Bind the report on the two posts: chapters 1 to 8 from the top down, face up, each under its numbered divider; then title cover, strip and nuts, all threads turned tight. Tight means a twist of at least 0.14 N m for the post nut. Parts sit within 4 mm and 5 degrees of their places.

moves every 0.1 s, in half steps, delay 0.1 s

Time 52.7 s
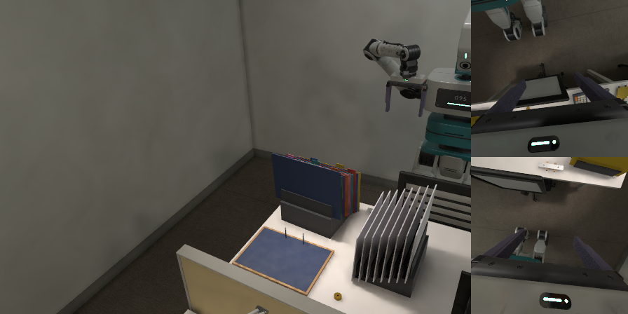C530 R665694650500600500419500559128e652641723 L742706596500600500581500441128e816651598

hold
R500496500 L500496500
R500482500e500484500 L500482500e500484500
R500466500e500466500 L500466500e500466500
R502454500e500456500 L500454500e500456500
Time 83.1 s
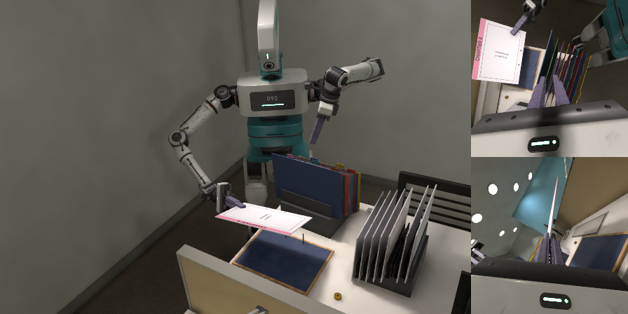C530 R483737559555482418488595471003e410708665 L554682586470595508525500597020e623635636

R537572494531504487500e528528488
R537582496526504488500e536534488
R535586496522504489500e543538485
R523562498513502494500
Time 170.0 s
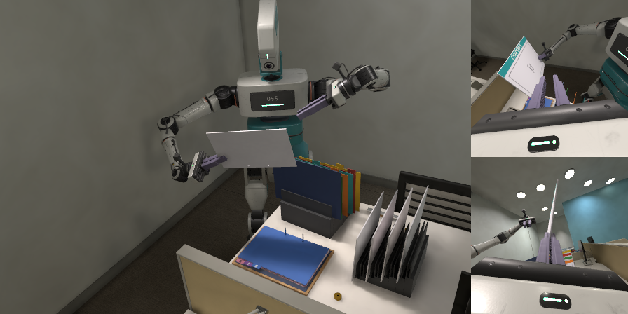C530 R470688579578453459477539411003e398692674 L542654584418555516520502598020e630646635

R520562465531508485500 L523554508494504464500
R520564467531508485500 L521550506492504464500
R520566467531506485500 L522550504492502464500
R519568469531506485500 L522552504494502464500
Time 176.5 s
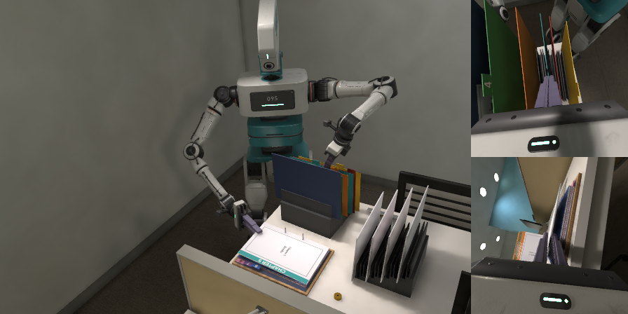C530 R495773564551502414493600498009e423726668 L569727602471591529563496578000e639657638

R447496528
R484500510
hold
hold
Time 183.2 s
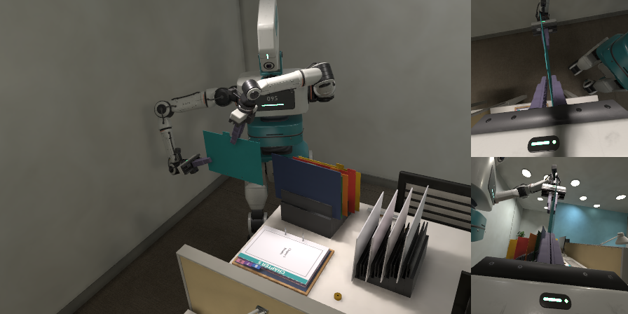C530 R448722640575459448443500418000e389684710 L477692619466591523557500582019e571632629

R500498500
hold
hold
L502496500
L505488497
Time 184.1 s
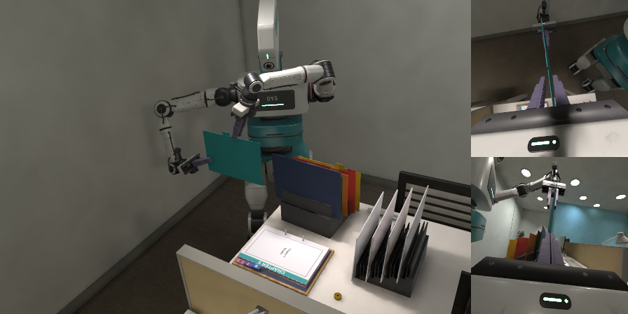C530 R448722639575459448443501418000e389684710 L481682617467591523556500583019e572630630

R535524437528500480500 L572486435501468492500
R535524437528498480500 L572498433502466490500
R533526437528498480500 L570512433500466490500
R533528437530500481500 L568522430500466490500
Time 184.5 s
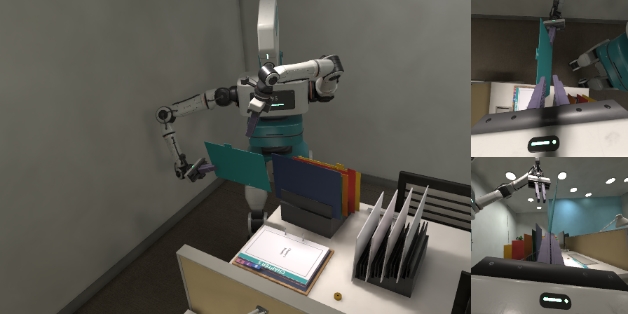C530 R455727627570460441446524420000e391692706 L496678603467593516536496593019e581627631

R535528437530500481500 L567532428500466490500
R535528437530500481500e513532468 L567540428500466490500
R533530437528500480500 L564548430500466490500
R532530438527498482500 L564552432497468491500
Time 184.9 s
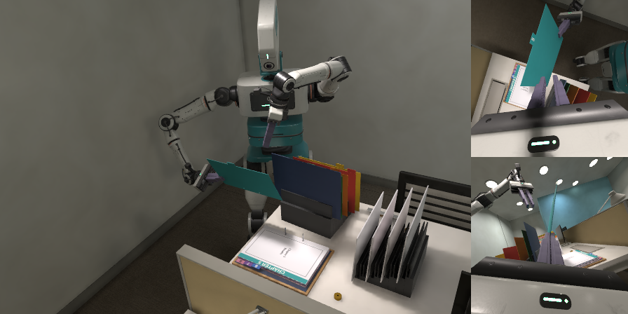C530 R462733613564464432451549428000e394700700 L511684588471595508510494599019e588628629

R534532439529498483500 L562554433497468491500e517510495
R535530437530500481500 L561558437497466491500
R535532437528500480500 L561560439497464491500
R535530437528500480500 L561562439498466489500
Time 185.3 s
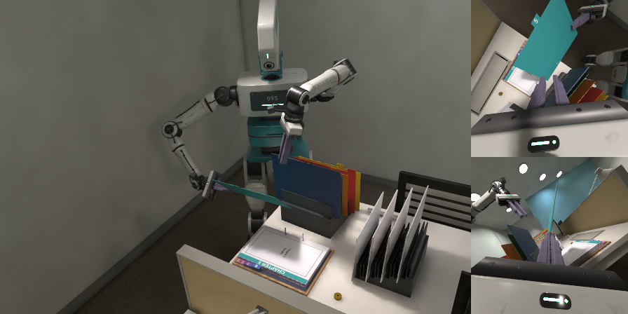C530 R470740599560470426461570440000e398708693 L525696573476597501485496599019e592631627

R532528438530500481500 L561562439498466489500e509534483
R532528440530500481500 L554558444495468491500e511534484
R532524440528502480500 L534536467497480495500
R532522442528502480500 L512510490
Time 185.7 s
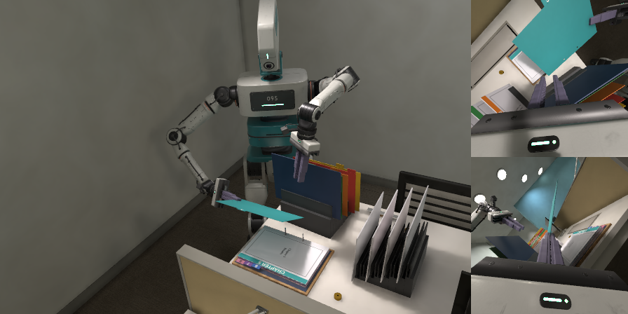C530 R477747585556479420473586458000e403714685 L538710560484598494460499591019e594638624

R530518442529502483500
R532518442529502483500
R532522442528502480500
R532526444528502480500e531512459
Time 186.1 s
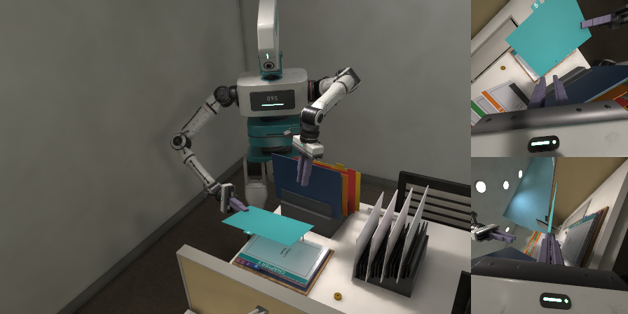C530 R485751572553489416486597479000e409718678 L539711559484598493457500590019e595639624

R533542447525502482500
R532554453523502486500
R521544473513500492500
R507526493
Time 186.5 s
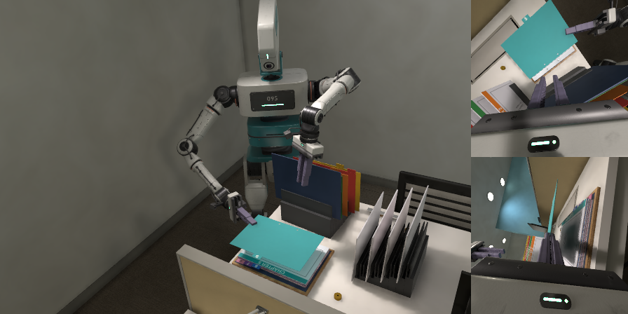C530 R492760560551499414499600498000e418722669 L539711559484598493457500590019e595639624

R500512502
R500506502
R500502500
hold
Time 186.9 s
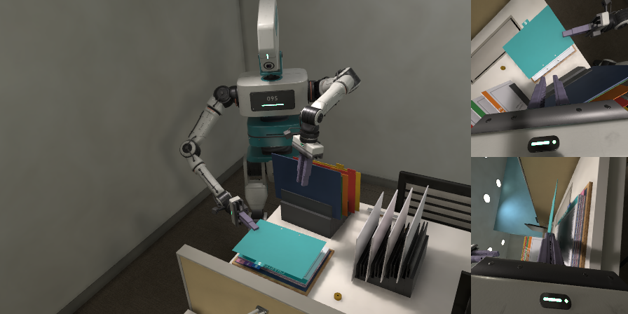C530 R493764559551500414500600500000e420723668 L539711559484598493457500590019e595639624

hold
R510502514 L531474495500496512492
R518506525 L564448490500490524500
R520506528 L583440489501488529500
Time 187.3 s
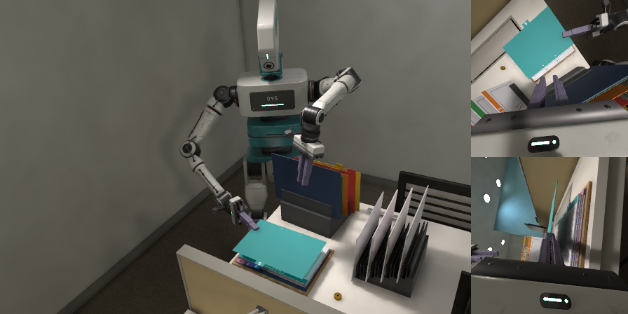C530 R493764560551500414500600500000e420724668 L541710558481598493456499590019e598639624

R515506521 L583448489501490529500
R508510513 L585458488498488526500
R505506507 L591468487496488524500
R503506505 L597482490496488522500e571516534
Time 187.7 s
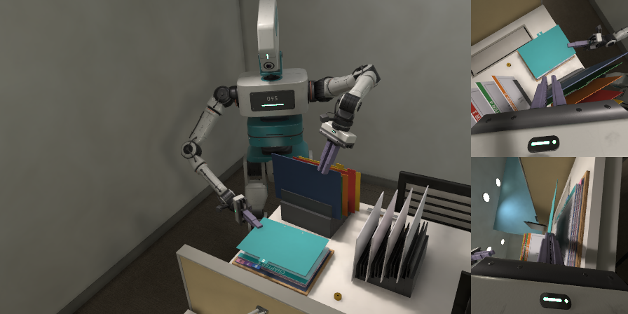C530 R497766565551500414500600500000e421726671 L560698556462592489449489586011e619640631

R502510502 L597496490495486517500
R500512500 L596504494494486513500
R500514500 L600510498492484511500
R500514500 L601516501491482507500
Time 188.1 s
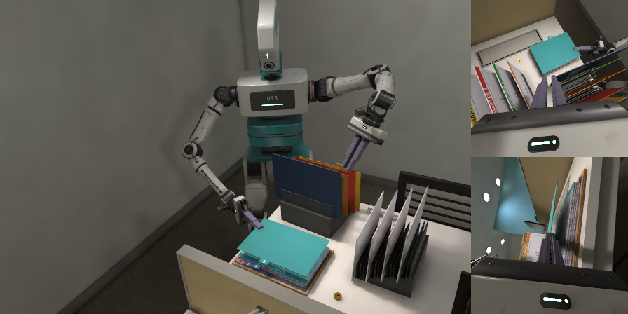C530 R497768565551500414500600500000e422727671 L581696554450585481443485581011e634645639

R500514500 L601522505491480503500
R500510500 L598526510492480501500
L599528512492478499500
L599532512492476499500
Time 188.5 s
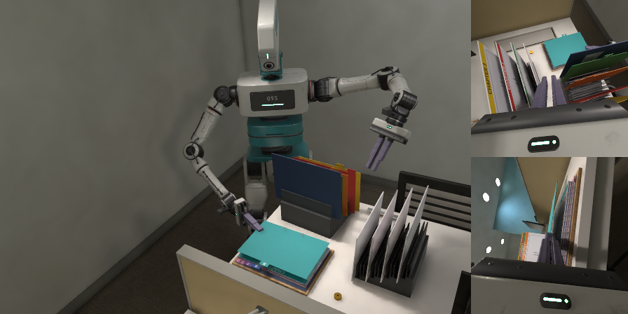C530 R497771565551500414500600500000e423728670 L604700555451581468432488572011e648652650

L595538512490476496500e542550554
R500500500 L583548504490478496500
L568556495492482497500
L536542492496488497500
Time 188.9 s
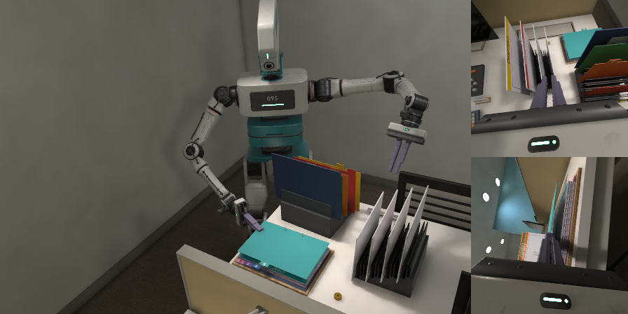C530 R497771565551500414500600500000e423728670 L624709557459579454420494560011e657661662

L509520495
L496506497
hold
L500500500
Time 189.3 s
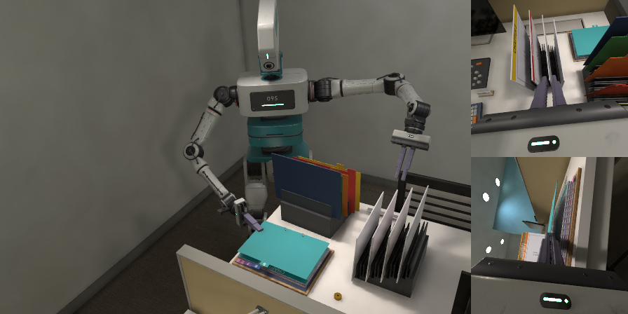C530 R497771565551500414500600500000e423728670 L629715555463579451417495556011e658664664

hold
L498506498
R500502500500500502500 L489544490
R500504500499500506500 L483580481
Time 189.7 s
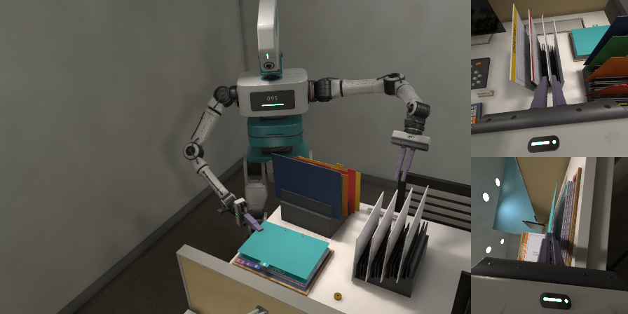C530 R497771565551500414499600500000e423728670 L628716555463579451417495556011e657664663

R500504500499500508500 L483574479
R500502500497500506500 L485544481
R500500500497500504500 L490518488
R500500500499500504510 L495510493500500500489
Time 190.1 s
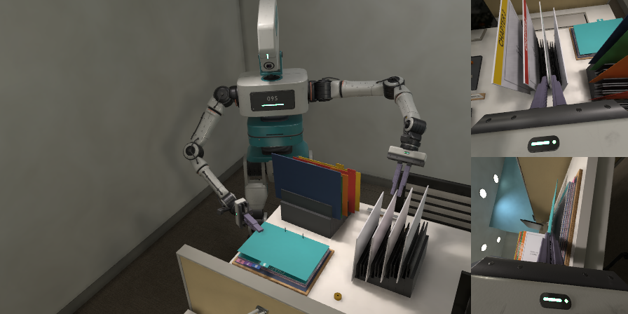C530 R497772565551502414494600499000e423728671 L624730551463579451417495556011e655666658

R500500498500500502509
R500502500 L498504498
hold
L500500500
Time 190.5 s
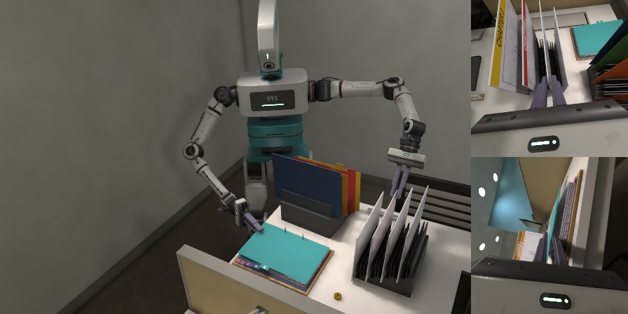C530 R497772565551503414493600499009e423728671 L624731550462579451417495556008e655666657

hold
hold
R498500500 L500496502
R494500501 L500486500
R484498501 L502448498
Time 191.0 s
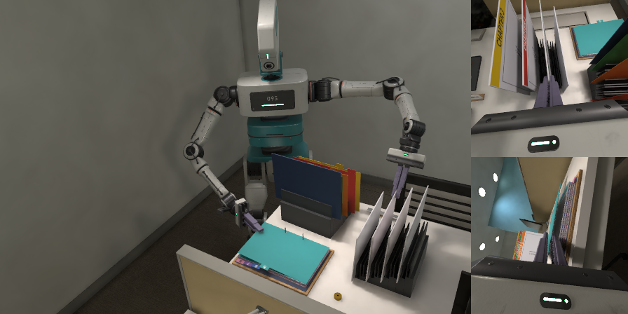C530 R497773565551503414493600499009e423728671 L624731550463579451417495556003e655666657

R473498504 L503408496
R452498518 L503390496e497470504
R431492535498500502511 L503390496e494466499
R427470539487500504500 L501392494e490468496
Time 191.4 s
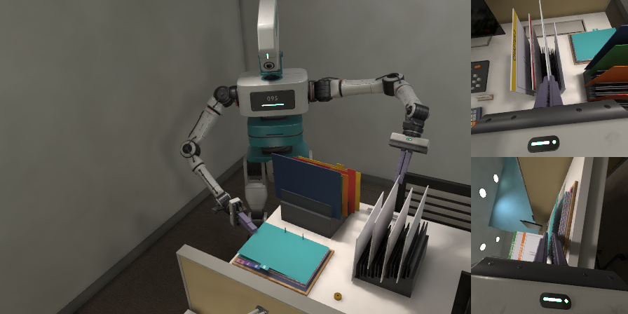C530 R489772568551502414493600499009e419726672 L625712549463580452417495556003e654661657

R430446533477498506500 L501392494e486466488
R439436528470498509500 L503394492e482464487
R447434524468498511500 L499394494498500502500e478462484
R453434525466498511500 L484400501498506502500e476460486
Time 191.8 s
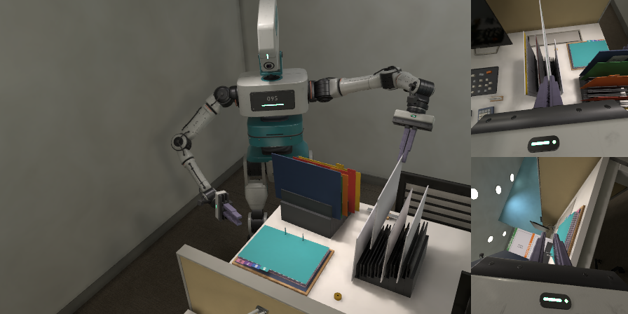C530 R474761575552490415487597481020e409719679 L625688548463580452417495556003e651653654

R451434524466498511500 L464408510498510500500e478464488
R449436526465498513500 L442416519496516499500e481470493
R447436526465496514500 L427424524496520501500e483472495
R447436528467496515500 L420430527498522502500e481472495
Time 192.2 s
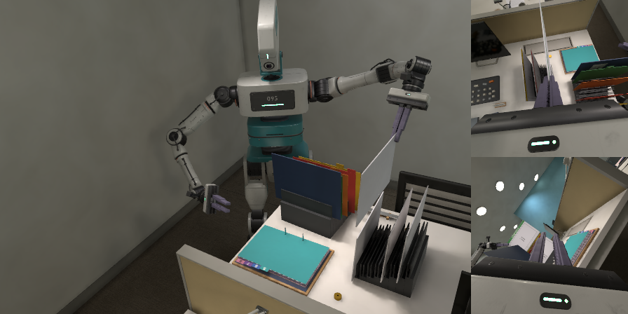C530 R463746581555474421479588457020e403713683 L616669551459580456423496564003e645644651

R444434529467496515500 L418434527498522502500e477470492
R442434529469494515500 L416436529496522501500e477472494
R440434531469494517500 L414438530496524501500e475474492
R444436531469494517500 L412444532498524502500e471474489
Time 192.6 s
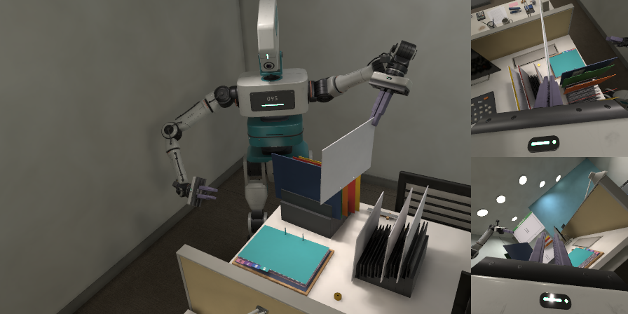C530 R451732587562464430471572437020e398706687 L598654558452579462435497576003e640638649

R450438530469492515500 L410450532498524502500e470474487
R455440529469490515500 L406458531498526502500e468478487
R459442528469490515500 L403462533498528502500e464480486
R467446527469488515500 L401472534498526502500e466484486
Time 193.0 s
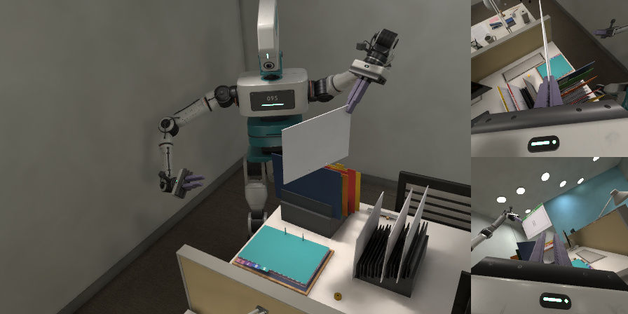C530 R440718594571457444468551420020e395699689 L577644565445579472452498587003e632632646

R473448526469488513500 L399480534498526502500e468486487
R478448525469486513500 L399492536497528504500e472490485
R482452525469486513500 L399504536498528502500
R486452524472486512500 L400514538498528502500
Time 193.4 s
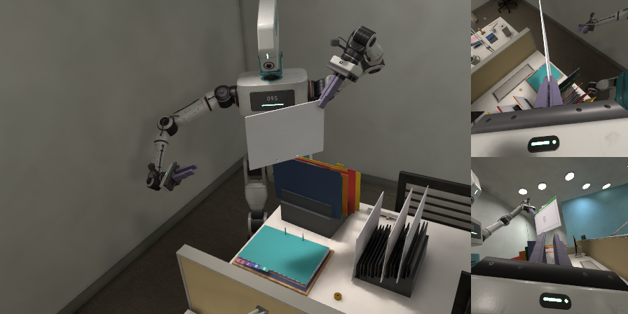C530 R434707600581455462472527408020e395697687 L555641573440578483471499596003e624628643

R492452523472484512500 L402520541498528502500
R509448520471484514500 L406526539500528502500
R522446516474488512500 L406532539500528500500
R521462508485492506500 L408536540500526500500e465502480
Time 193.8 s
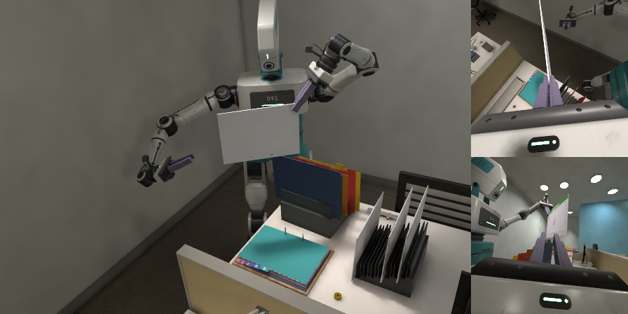C530 R434696604588457481481504402020e395695683 L533646582438579496492499600003e617628638

R512484502 L410538540500526502500e463504480
L415538539500526502500
L426536532500524500500
L452522522500516502500
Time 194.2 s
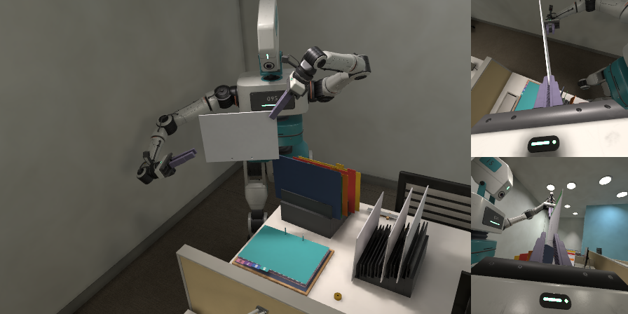C530 R436693605589458485484500401020e395693682 L514655590440579508512500599003e608629633

R500500500 L478510511
hold
hold
hold
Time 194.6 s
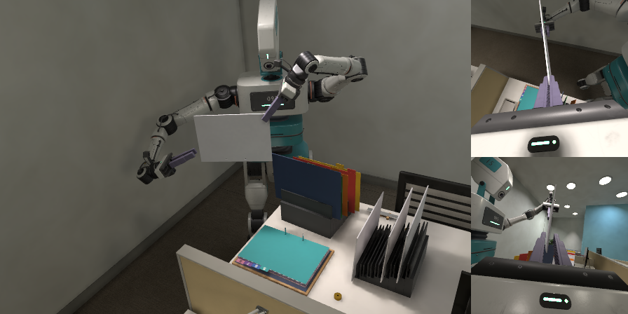C530 R436692605589457485483500401020e395693682 L510658593440579510517500599003e604631631

hold
R527486498 L500498500
R551472496500502502500
R554470495e490478511
R546478493
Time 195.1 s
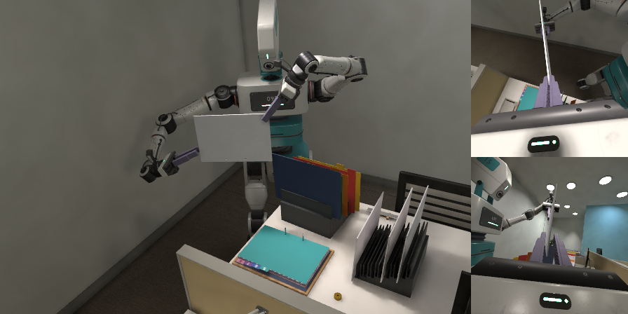C530 R442690604589458485483500401020e394691684 L509658592440579511517500599003e604631631

R531486495
R515494496500500500480
R506496499
hold
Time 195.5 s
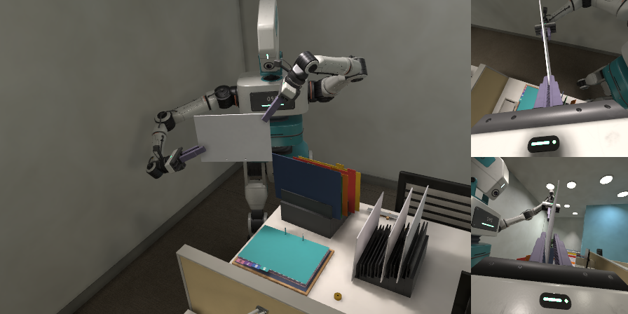C530 R449686603589458484483500402020e393689685 L509658592440579511517500599003e604631631

hold
R500500500
hold
hold
hold
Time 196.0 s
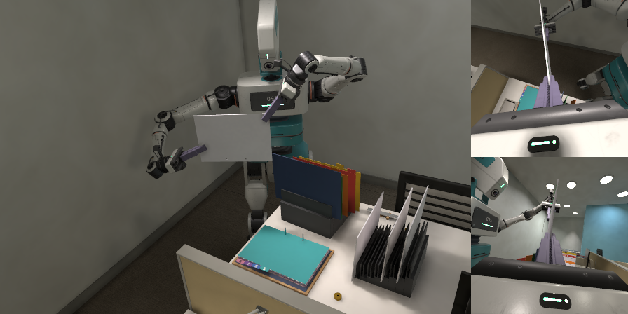C530 R449686603589458484483500402003e393689685 L509658593440579511517500598003e604631631

L500500500500498500517
L500498500
R500498500
L500498500
hold
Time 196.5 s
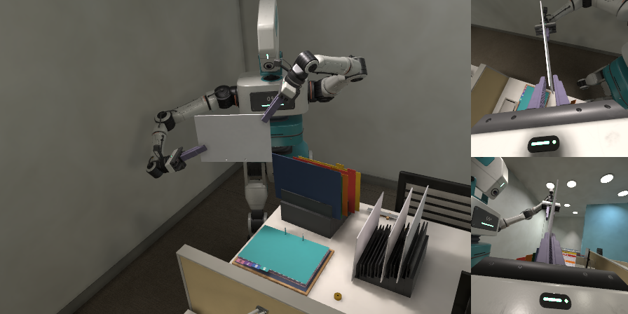C530 R449686603590459484483500402003e393689685 L509657592440579510517500599020e604630631

hold
hold
L502498500
L508490499
L529462495
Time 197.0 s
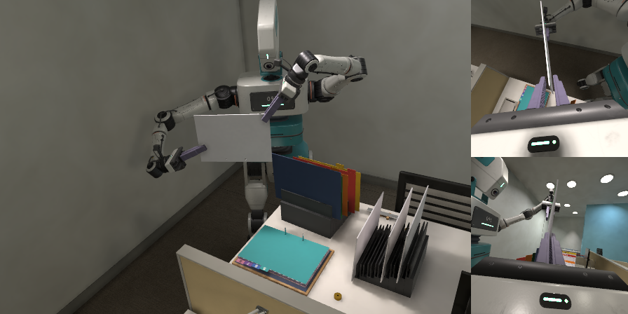C530 R449686603590459484483500402003e393689685 L510657592440579510517500599020e604630631

R503496496503500496500 L552444490500502500500
R510486473512506490500 L567480487495508491500
R519476446521510483500 L572534483489516482500e512500500
R521474435526512480500 L570568481488520476500e516508499
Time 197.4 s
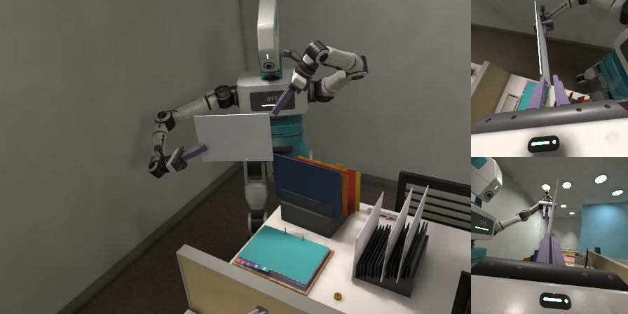C530 R451684599587456479479507402003e393689685 L521651590443582510521502598020e606629632

R523476437526512478500 L568580481488520476500e519512497
R520484438526512480500 L572578482486522475500
R520490438528512480500 L576570482486522475500
R522496441528512480500 L578560483490522474500
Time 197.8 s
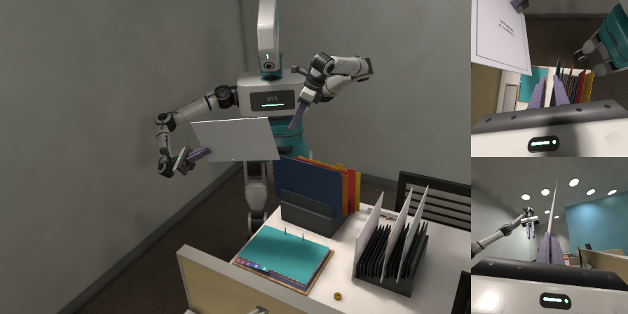C530 R455680585577450461473530408003e394690682 L537668586461592509537507593020e610632632

R523504445528510480500 L578552483494522473500
R523514447527508482500 L578548483496524473500
R525524449527508482500 L574542484496522475500
R526536454529508483500 L546524489498512486500
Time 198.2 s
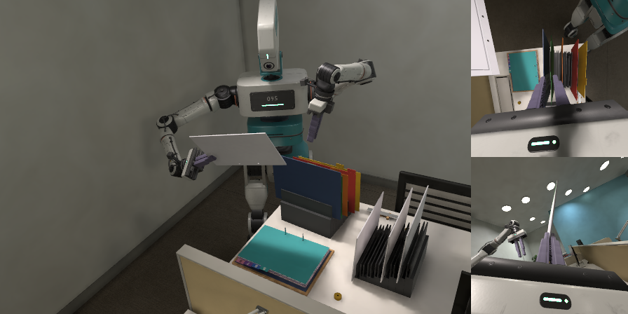C530 R460682572566451444472553420003e396693680 L554679582481598510554502584020e613635631

R527550458529506485500
R528560464529504485500 L502500500
R530570468531504485500
R533576473531504485500
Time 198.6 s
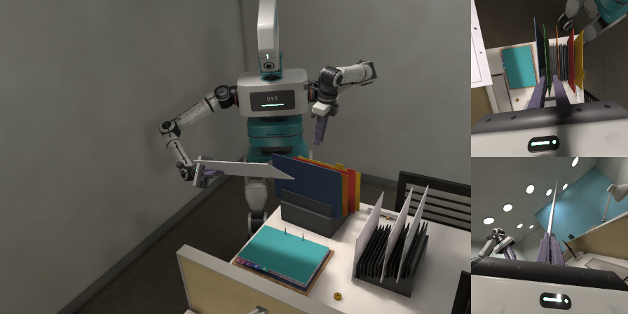C530 R467694563558458430476573437003e399699677 L558681581485598510557500582020e614636631

R536582478529504485500e521532485
R539588484531502485500
R540594488531500487500
R542596493531498487500
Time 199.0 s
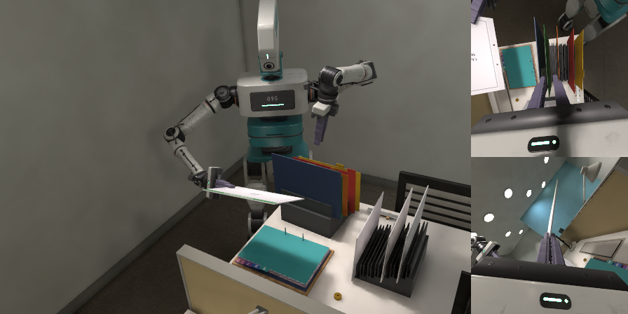C530 R475713558552471419483589458003e403706674 L558681581485598510556500583020e614636631

R541596497529498486500
R541596499528500488500
R540598501528500488500
R540598501526498488500e533530485
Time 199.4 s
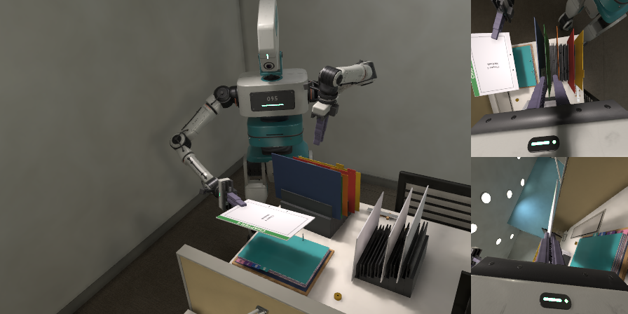C530 R484735558550486415491597479003e409715672 L558681581485598510556500583020e614636631

R540600501524498490500e535526482
R537596498522500491500e540530480
R533592499517500493500e541530483
R520564501509500495500
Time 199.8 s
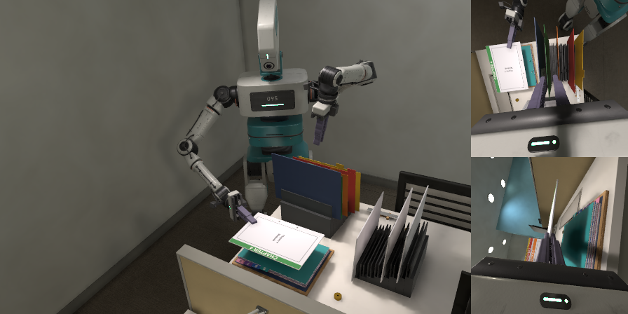C530 R492757557550499413499600498003e417721669 L558681581485598510556500583020e614636631

R506532501
R500512500
hold
R500500500
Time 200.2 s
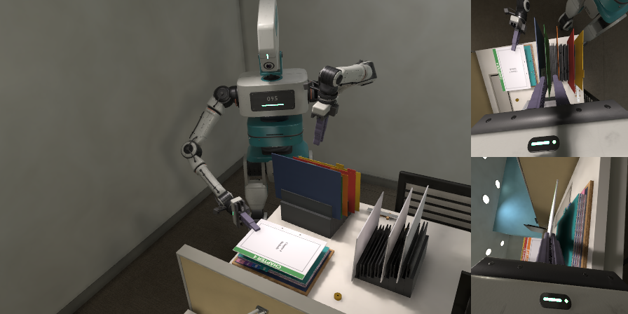C530 R494764557550501414500600501003e422724667 L558681581485598510556500583020e614636631

hold
R500498500496500497500
hold
hold
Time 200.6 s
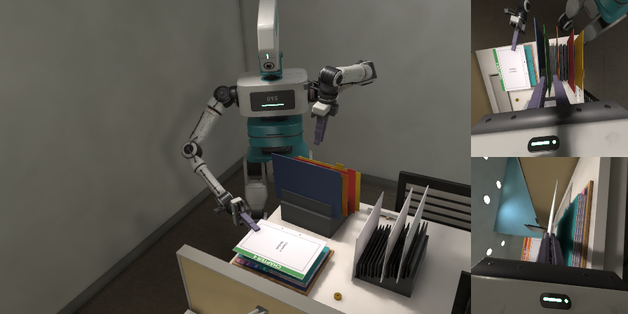C530 R494764557550500413500600500003e422725667 L558681581485598510556500583020e614636631

hold
hold
R500498502
hold
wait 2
